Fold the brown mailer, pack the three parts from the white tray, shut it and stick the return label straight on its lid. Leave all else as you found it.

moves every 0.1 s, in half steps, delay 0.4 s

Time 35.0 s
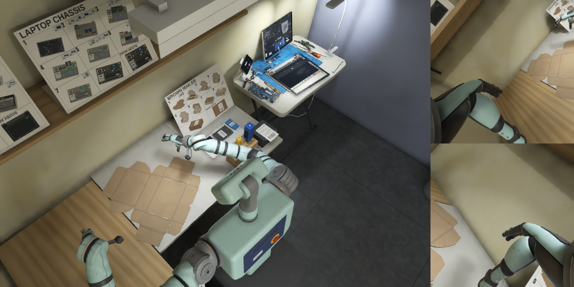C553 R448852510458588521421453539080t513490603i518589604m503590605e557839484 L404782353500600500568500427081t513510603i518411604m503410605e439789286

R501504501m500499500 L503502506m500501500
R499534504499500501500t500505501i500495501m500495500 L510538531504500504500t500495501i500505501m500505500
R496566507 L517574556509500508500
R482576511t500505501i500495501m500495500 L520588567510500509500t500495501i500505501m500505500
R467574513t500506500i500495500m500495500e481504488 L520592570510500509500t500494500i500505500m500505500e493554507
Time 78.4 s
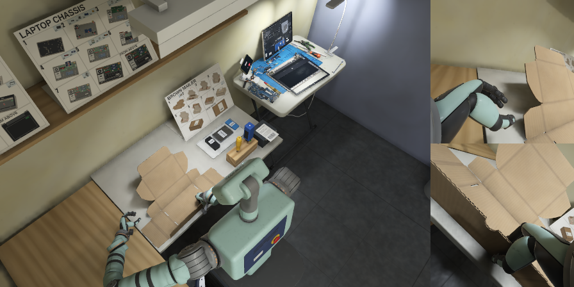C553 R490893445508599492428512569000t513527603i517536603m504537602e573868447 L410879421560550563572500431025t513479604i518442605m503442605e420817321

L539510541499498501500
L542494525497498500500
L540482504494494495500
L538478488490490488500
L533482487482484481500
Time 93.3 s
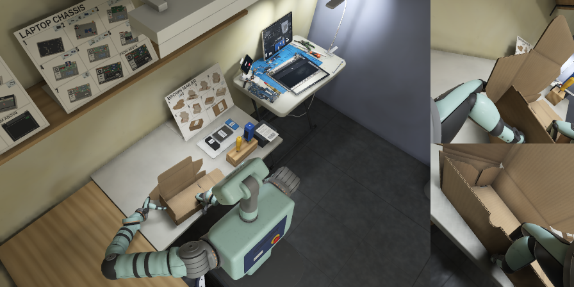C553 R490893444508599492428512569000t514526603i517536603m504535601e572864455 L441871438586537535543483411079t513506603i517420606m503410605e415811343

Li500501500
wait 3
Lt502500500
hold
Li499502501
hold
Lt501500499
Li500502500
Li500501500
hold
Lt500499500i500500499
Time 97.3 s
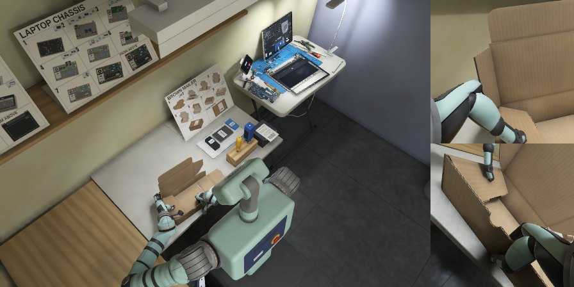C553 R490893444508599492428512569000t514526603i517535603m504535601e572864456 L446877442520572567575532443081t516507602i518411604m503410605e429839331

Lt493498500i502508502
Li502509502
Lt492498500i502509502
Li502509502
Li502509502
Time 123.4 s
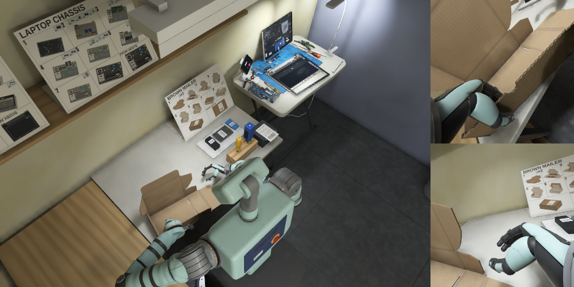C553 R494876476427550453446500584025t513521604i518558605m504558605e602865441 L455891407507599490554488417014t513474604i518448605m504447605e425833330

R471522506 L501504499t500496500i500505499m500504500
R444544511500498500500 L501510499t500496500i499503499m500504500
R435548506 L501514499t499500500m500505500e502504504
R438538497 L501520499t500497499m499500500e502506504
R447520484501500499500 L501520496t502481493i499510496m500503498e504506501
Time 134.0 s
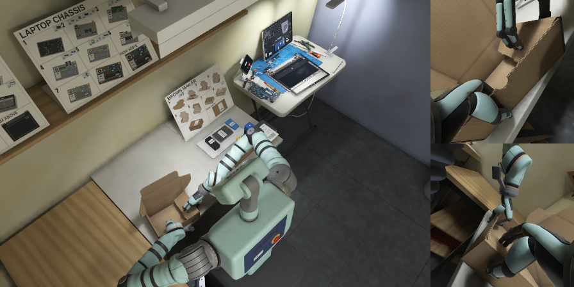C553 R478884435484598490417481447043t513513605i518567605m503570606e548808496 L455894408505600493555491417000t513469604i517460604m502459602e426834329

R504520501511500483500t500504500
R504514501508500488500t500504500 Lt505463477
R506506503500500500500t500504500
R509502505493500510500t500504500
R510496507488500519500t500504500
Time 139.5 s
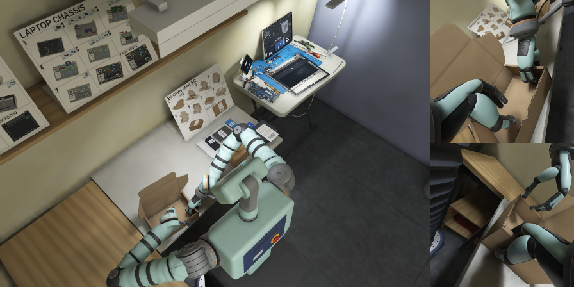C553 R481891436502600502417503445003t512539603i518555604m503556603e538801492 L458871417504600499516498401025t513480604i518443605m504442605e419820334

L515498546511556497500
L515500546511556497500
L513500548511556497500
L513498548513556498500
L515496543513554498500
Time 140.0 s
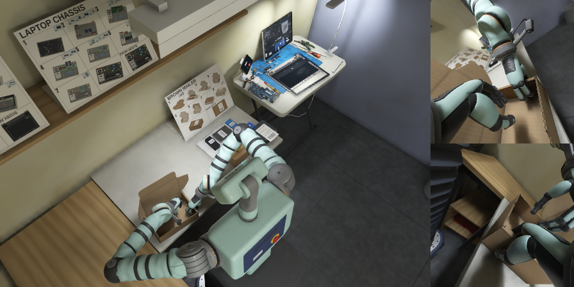C553 R481891436502600502417503445003t512539603i518555604m503556603e538801492 L462872430507600506462508408025t513479604i518442605m504442605e416814345

L510496525507534498500
L506498505
L504498498
hold
hold
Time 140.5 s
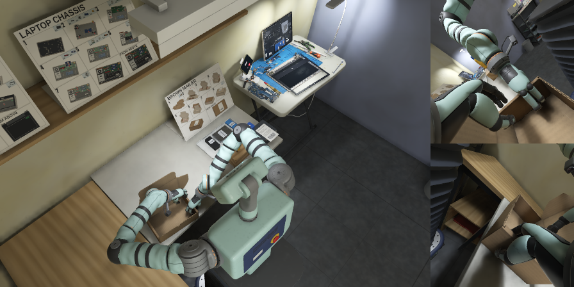C553 R481891436502600502417503445003t512539603i518555604m503556603e538801492 L465872443514598511422517440025t513479604i518442605m504442605e418816359

hold
Rt504523487i499488496m501496499 L503504500
Rt502516492i499493498m501498500 L506510500
Rt502512495i500495499m500499500 L507510498
Rt502509496i500497499m499500500 L506510500500498500500
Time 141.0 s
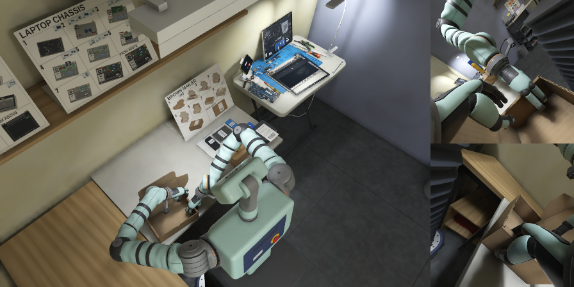C553 R481891436502600502417503445003t512539603i518555604m503556603e538801492 L466872443514598511421518441025t513479604i518442605m504442605e418816360

Rt501507497 L503510500
Rt501508498i500495499m500498500 L503510500
Rt501506498i500495499 L503508497
Rt501506498i500496499m501498500 L503508497
L501508499
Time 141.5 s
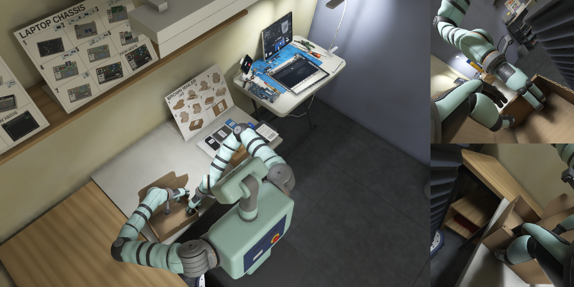C553 R481891436502600502417503445006t512539603i517556604m503558603e538801492 L466875443514598511422518440025t513479604i518442605m504442605e419818360

Rt501506498 L501510499
L501514499m500499501
Rt501505499 L501518499
R501500499i500497500 L500522500i500499501
R501502499 L499526499
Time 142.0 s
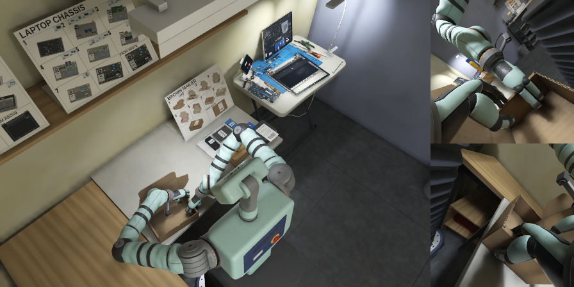C553 R481891436502600502417503445006t512538604i518556604m504558604e538801492 L467877443515598511422519440024t513479604i518442605m504443604e419820360

R501504501t501507498 L499530499m499497502
R501504501i500496499m500498500 L500532497
Rt502507498 Li500499502m499497502
L499532499
Lm500496502
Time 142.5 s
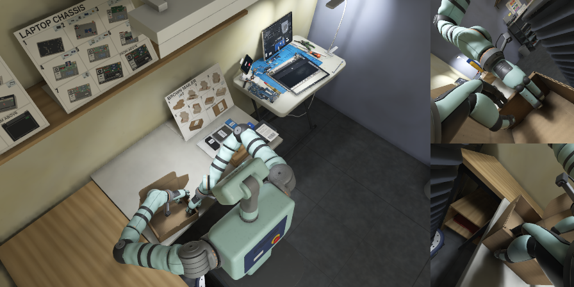C553 R481891436502600502417503445006t512538604i518556604m504557604e538802492 L467877443516598512422520441024t513479604i518442604m504443605e420821360

hold
Rt502506498i500497499 L500530497t500498501i500502501m500502501
Rt501502499i500499500m500499500 L495520490t500496501i500507500m500506500
Rt500500499i500501500m500501500 L489508482496498507500t500495500i500511499m500508499
Rt499499500i500502500m500502500 L485500472496484507500t500494500i500497499m500508499
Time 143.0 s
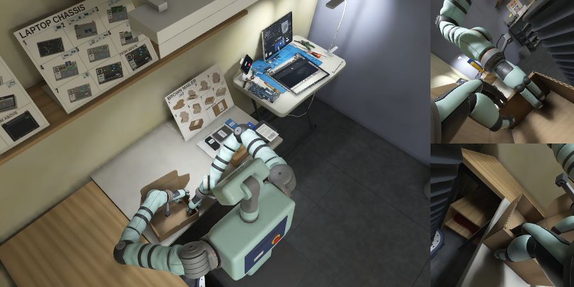C553 R482891436502600502417503445006t512538605i518555604m504557604e538802492 L467877444517598513422521441027t513479604i518439606m503441606e420822359

Rt499498500i500502500m500502500 L483500463496470507500t500494499m500507499
Rt500497500i500502500m500503500 L487504461496460504500t500495500i500500499m500506500
R503490497t500493500i500506500m500506500 L491506465497454503500t500496500m500506500
R503464497t501482500i500512501m500512501 L494512468497452503500t500496500m500505500e505518450
R503436500t501476500i500517501m500516501 L494514471499452501500t500496500i500505500m500504500
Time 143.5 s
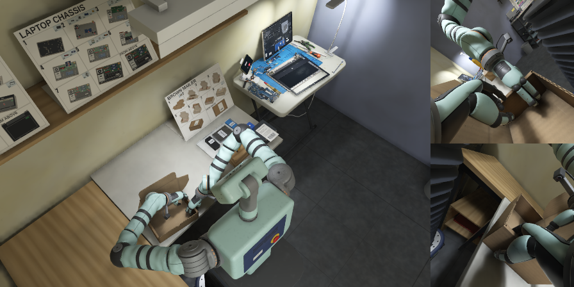C553 R481892436503600502417503445009t512536605i518558604m504559604e538802492 L463878438513598513430518431019t513473605i518431606m503451605e417818353

R503420506497504500500t501477500i500517501m500516501 L492514471499450501500t500496500i500505500
R505420513492510503500i500509500m500509500 L490518469499450501500t500496500i500505500
R510440528481524509500i500502500m500502500 L490528472499452501500t500496500i500506500
R515466543469536513500i500498500m500498500 L492540476499458501500i500506500
R518484552465540514500i500497500m500496500 L497546489500474503500i500506500
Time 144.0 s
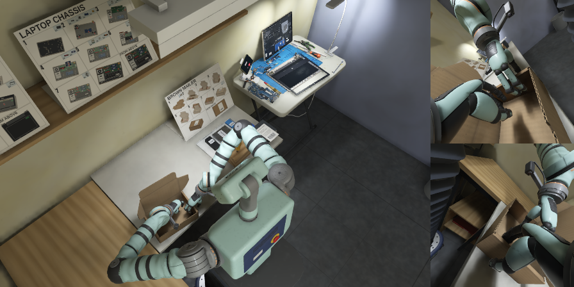C553 R481880437502600501416503446050t513513605i518576606m504576606e539792493 L461882430506599514467515407007t513467605i517437605m503458606e420824338

R518492552465542517500i500496500m500495500 L500546497i500506500
R518496552465544517500i500496500m499495500 L500536497499498501500i500506500
R518496552467542516500i500497500 L500522497i500506500
R514498550467542516500m500499500 L500518497i500506500m500501499
R508502551465544517500 Li500506499
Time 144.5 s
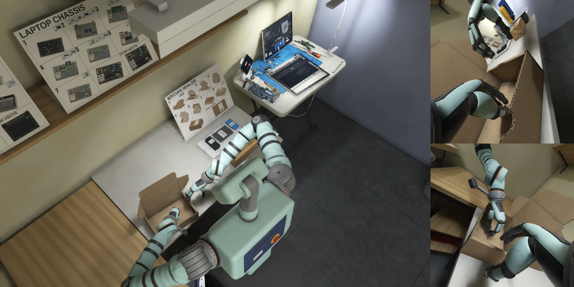C553 R484870447488596477404482477057t513506605i518576606m504576605e565799501 L459892425501599515496515401000t513464605i517446606m503458606e430839328

R497506551465544517500 L500518500i500507499
R487510553465544517500 Lt501494497i500507497m501504498
R477514552467544516500 Lt503479489i499516492m501509495
R472516548470542516500 Lt506466478i498524486m501514492
R483512530482528511500 Lt507464474i498525485m501514492
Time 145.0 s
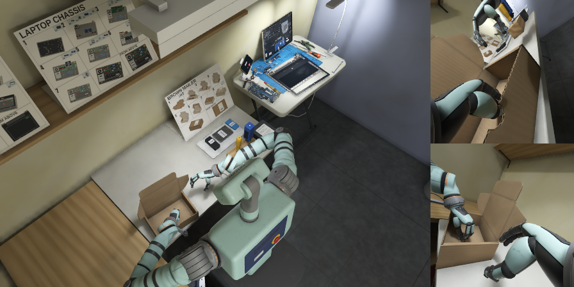C553 R485869460461582457408469523054t513506605i518573606m504573606e590819496 L459893425501599515496515401000t513461604i518453606m503457606e430839328

R495506512493510505500
hold
Lt507469476
R497498494
R484498480500502500500 Lt507470477
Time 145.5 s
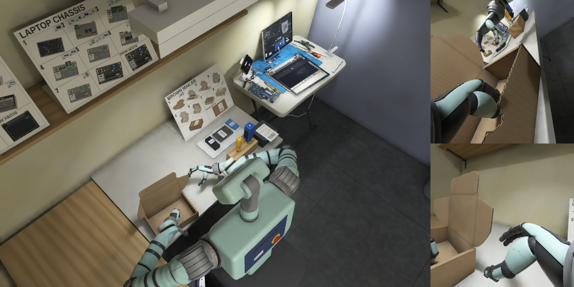C553 R480872469442567454422469554054t513506605i518573606m504573605e595837486 L459894425501599515496515401000t512455602i518458604m504460603e430840328

R470500465
R474500457500502500500
R487498458 Lt506475482i498519489m501510495
R507494460 Lt503482488i499513494m500507497
R519494461e516514482 Lt502489493i500508497m500504499
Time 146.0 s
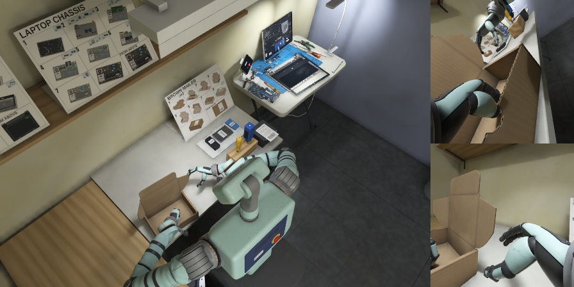C553 R476872465441567454422469555054t513506605i518573606m504573605e592841483 L459894425501599515496515401000t512455601i518458604m504460603e430840328

R518496460e516514482 Lt501497497i502503500m501501501
R511496458 Lt501505500i503498502m501499502
R494494462i501497500 Lt499505500i501496502
R476492467 Li501495502m500497502
R462490473i502495500 Lt498502500i501495502
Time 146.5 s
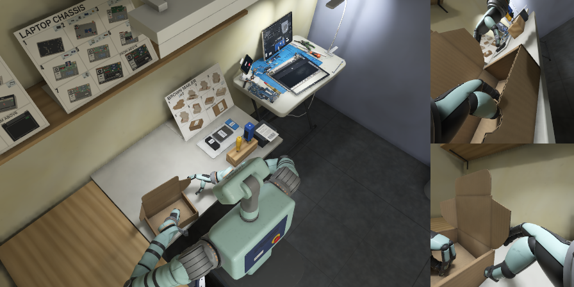C553 R478871455441567455423469555055t513506605i517575605m504573605e594847477 L459894425501599515496515401000t512456601i519459604m503462603e430840328

R458490481i502495500 Lt498502500m499497502
R470494486
R490496491i503493501 Lt498502500i502493503
R518492501i503493501m500499500
R543486509i502492501 Lt497502499
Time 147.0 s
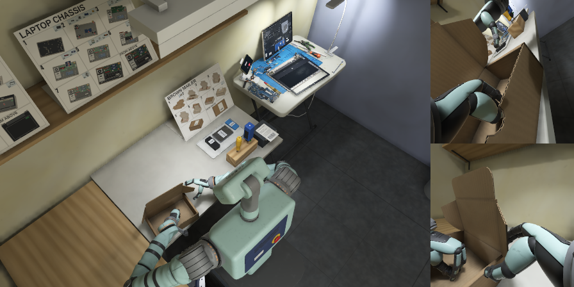C553 R472870448440567456423469556056t513506605i515576605m504573605e588852473 L459894425501599515496515401000t512460601i519460604m503462603e430840328

R556484519 Lt497503499i502493502
R561486526i500490500
R561492528
R555494529
R533494517 Li503492502
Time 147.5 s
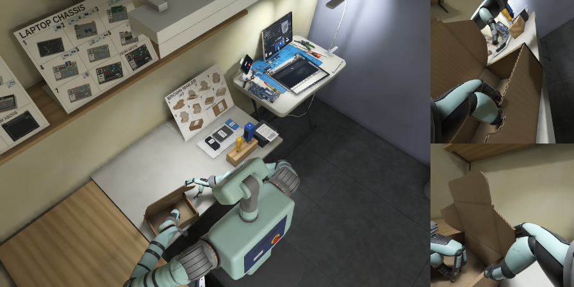C553 R478867450441567455423469556055t513506605i519574606m504573605e594849475 L459894425501599515496515401000t512461600i519459605m503462603e430840328

Ri499502500
Ri499505500
Ri499505500 Lt496503501
R497500503500502500500i500504500
R485508522496508496500i500502500e486500509 L500516497
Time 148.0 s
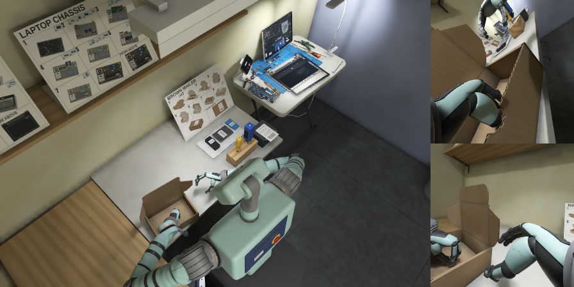C553 R490866456441567455423469555051t513506605i519567605m504573605e605841478 L459894425501599515496515401000t512461599i520459604m503463603e430840328

R472514539493512493500
R459516533490512493500 Lt496503500
R455514513491512495500
R464510486
R476506467
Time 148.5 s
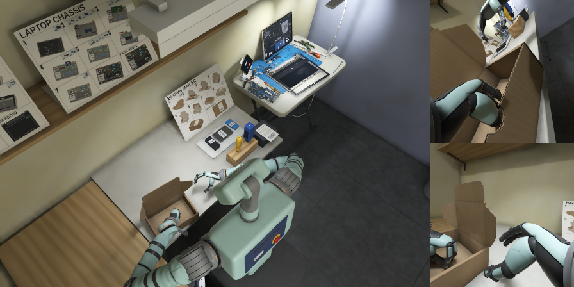C553 R486868460440567456425472560054t513506605i518572605m504573605e602842479 L459894425501599515496515401000t512461599i520459604m503463603e430840328

R494504462501502499500
R508506464
R513506465500500500500
R511508464
R504510463
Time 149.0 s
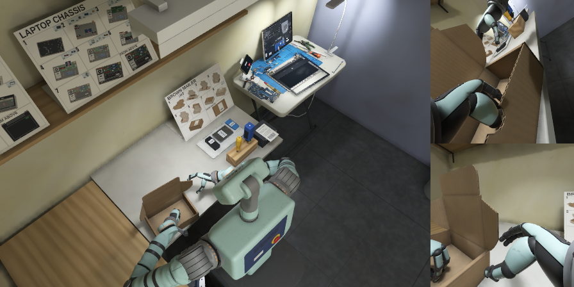C553 R479871456440567457428477565054t513506605i518572605m504573605e594850475 L459894425501599515496515401000t512462599i520459604m503463603e430840328

R498508466
R499504477i500497500
Ri500495500
R498500496
Ri500493501
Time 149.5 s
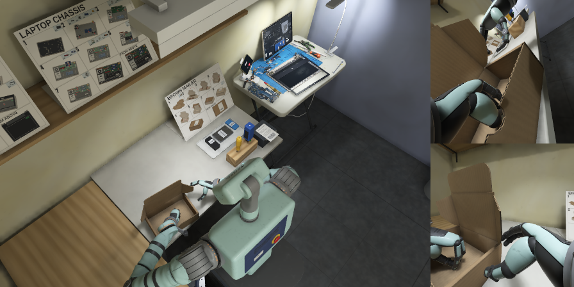C553 R481874447439567457428477565055t513506605i518576605m504573605e596855467 L459894425501599515496515401000t512462599i520459604m503463603e430840328

hold
Ri501493501
hold
Ri501494500
hold
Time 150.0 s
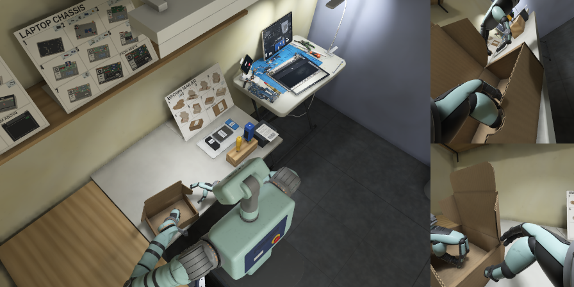C553 R481874446439567457428477565055t513506605i517575605m504573605e596856466 L459894425501599515496515401000t512462599i520459604m503463603e430840328

hold
R495488493
R490480488
R482482484
R477486481
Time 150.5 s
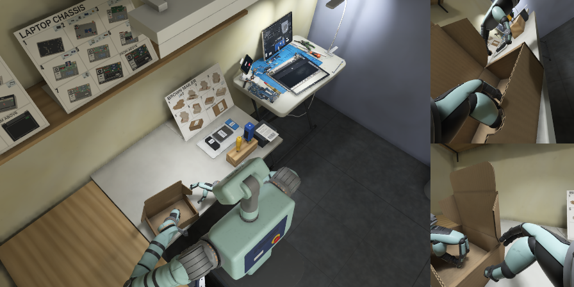C553 R481874446439567457428477565054t513506605i517572606m504573605e596856466 L459894425501599515496515401000t512462599i520459604m503463603e430840328

R474488484i501500500e469506501
R473488488
R481492494i502503500
R496496499
R513494509i501505499
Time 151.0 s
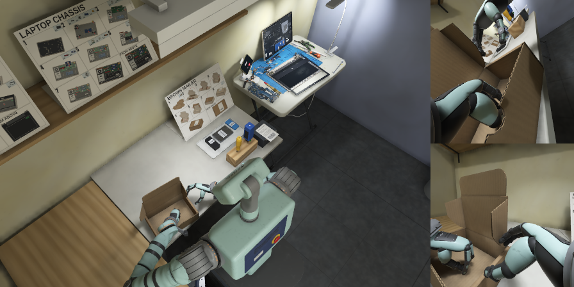C553 R476871442440567457428477565051t513506605i517568606m504573605e590858465 L459894425501599515496515401000t512462599i520459604m503463603e430840328

R528490520i501505499
R538490527i500505500
R541492532i500504500
R541494538
R541494538i499499500
